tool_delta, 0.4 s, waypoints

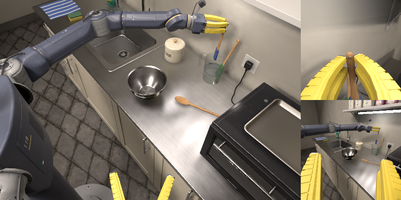R -25 568 204, 3 7 100, 100 9 -3, 110. L 337 594 907, 99 10 -3, -1 -14 -99, 14. Camera 943, 0 78 62, 100 1 0

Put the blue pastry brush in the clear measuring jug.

R500500500500500500501 L504484514499511515494
